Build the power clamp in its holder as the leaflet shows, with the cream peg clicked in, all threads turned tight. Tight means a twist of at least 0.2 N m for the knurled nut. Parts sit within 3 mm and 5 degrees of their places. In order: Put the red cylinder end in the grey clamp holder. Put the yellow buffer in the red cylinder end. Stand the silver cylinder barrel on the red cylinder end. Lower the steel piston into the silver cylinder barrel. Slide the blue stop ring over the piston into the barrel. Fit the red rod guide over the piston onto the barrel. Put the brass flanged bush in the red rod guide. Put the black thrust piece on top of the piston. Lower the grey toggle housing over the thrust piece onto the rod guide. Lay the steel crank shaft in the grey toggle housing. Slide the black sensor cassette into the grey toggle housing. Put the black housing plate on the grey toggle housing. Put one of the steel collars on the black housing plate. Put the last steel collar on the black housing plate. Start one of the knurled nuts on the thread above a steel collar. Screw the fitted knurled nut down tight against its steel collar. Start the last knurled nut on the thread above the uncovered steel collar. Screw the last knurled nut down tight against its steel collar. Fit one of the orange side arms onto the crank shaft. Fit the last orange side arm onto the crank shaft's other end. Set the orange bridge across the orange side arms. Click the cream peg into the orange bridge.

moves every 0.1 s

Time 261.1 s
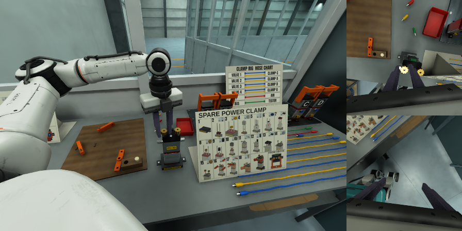C536 R588555222500600500580500440128e611520158 L490586340500600501588500548032e415528332 E536536

L500500500500487500500
hold
hold
L500500500500500500500
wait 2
L500500500500515500500
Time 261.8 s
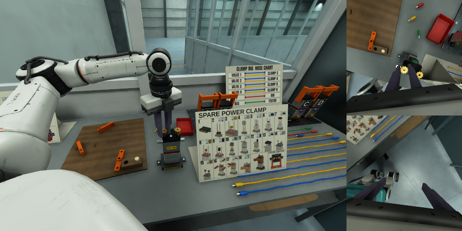C536 R588555222500600500580500440128e611520158 L490586340500600501583500555025e415528332 E536536

L500500499499531500500
L500500499499543500500e500500500
L500500499500552500500
L500500500500556500500
L500500500500557500500
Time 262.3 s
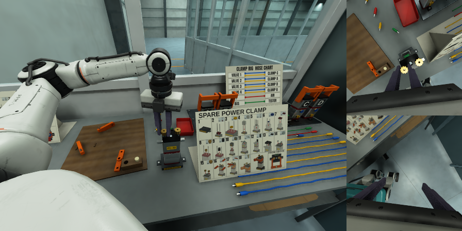C536 R588556222500600500580500440128e611520158 L490586340500600500594500467025e415529332 E536536

L500500500500557500500e500500500
L500500500500557500500
L500500500500557500500
L500500500500557500500
L500500500500557500500e500499500
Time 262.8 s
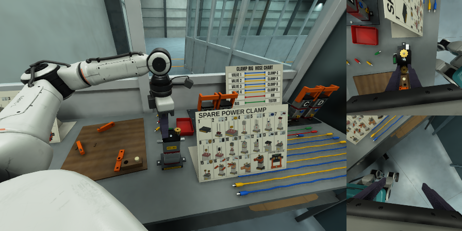C536 R588555222500600500580500440128e611520158 L490586340500600500514500401025e416531333 E536536

L500500500500556500500
L500500500500556500500
L500500500500557500500
L500500500500558500500
L500500500500556500500e500500500
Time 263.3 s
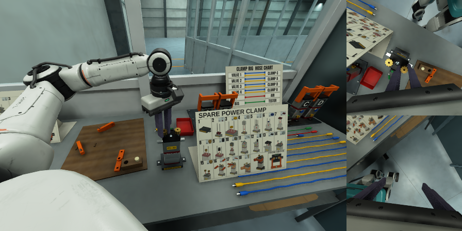C536 R588555222500600500580500440128e611520158 L490586340500600500419500441023e416532333 E536536

L500500500500552500500
L500500500500547500500
L500500500500540500500
L500500500500534500500
L500500499500528500500
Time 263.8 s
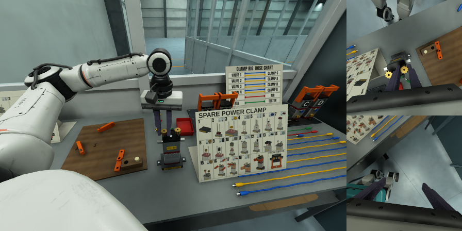C536 R588556222500600500580500440128e611520158 L490586340500600500401500513025e416533333 E536536

L500500499500522500500e498497499
L500500500500513500500
hold
hold
L500500500499507499500
